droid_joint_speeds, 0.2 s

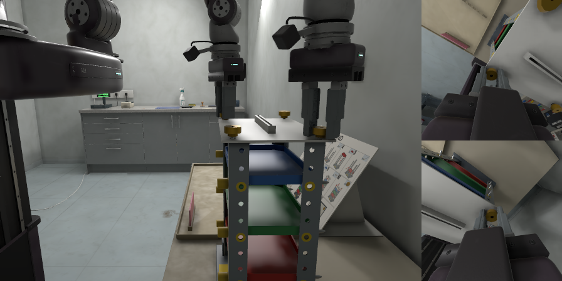R joints -7 39 26 72 0 42 -37, 529 -130 371, 1 0 -100, 70 -71 0, 26. L joints -15 21 30 107 -1 23 38, 389 100 374, 0 0 -100, 37 -93 0, 26. Torso joints 987. Base. Camera 358 -565 444, -1 98 -20, 100 0 -1

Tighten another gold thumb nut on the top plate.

[-0.01, 0.03, -0.02, -0.02, -0.02, 0.04, 2.26, 0.79, -0.01, 0.00, 0.00, 0.01, -0.03, -0.01, -2.21, 0.79, 0.000, 0.000, 0.000, 0.00]
